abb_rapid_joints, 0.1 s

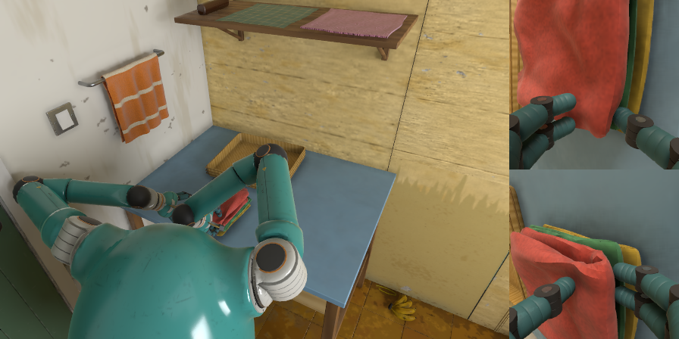R joints 125 18 -103 115 -122 91 144, 433 52 848, 67 -11 -74, -71 19 -68, 32, tips 0 -25 145, 12 24 147, -12 24 147. L joints 67 83 -61 140 -144 51 -108, 466 168 851, 59 -36 -72, -71 18 -68, 32, tips 0 25 146, 12 -24 147, -12 -24 147. Torso joints 413. Base. Camera -363 -314 1718, 77 21 -60, 24 -97 -4
T_ROB_R: MoveAbsJ [125.1,17.8,-102.5,115.0,-122.4,90.7,143.8], vmax, fine, tool0;
T_ROB_R: g_MoveTo 32.3;
T_ROB_R: Set_thumb [0.0,-25.2,145.3];
T_ROB_R: Set_index [11.5,24.2,146.8];
T_ROB_R: Set_middle [-11.5,24.1,146.9];
T_ROB_L: MoveAbsJ [67.0,83.3,-60.6,139.6,-143.9,51.0,-107.6], vmax, fine, tool0;
T_ROB_L: g_MoveTo 31.8;
T_ROB_L: Set_thumb [0.0,24.9,145.7];
T_ROB_L: Set_index [11.5,-23.7,146.8];
T_ROB_L: Set_middle [-11.5,-24.1,146.8];
Set_torso [412.7];
Set_base [0.0,0.0,0.0];

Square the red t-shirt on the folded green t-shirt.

T_ROB_R: MoveAbsJ [125.2,18.2,-102.2,115.4,-122.1,90.3,143.2], vmax, fine, tool0;
T_ROB_R: g_MoveTo 33.9;
T_ROB_R: Set_thumb [0.0,-26.2,145.3];
T_ROB_R: Set_index [11.5,24.2,146.7];
T_ROB_R: Set_middle [-11.5,24.2,146.8];
T_ROB_L: MoveAbsJ [67.4,83.5,-60.6,139.7,-142.9,51.1,-107.9], vmax, fine, tool0;
T_ROB_L: g_MoveTo 33.5;
T_ROB_L: Set_thumb [0.0,25.7,145.7];
T_ROB_L: Set_index [11.5,-24.6,146.8];
T_ROB_L: Set_middle [-11.5,-24.8,146.7];
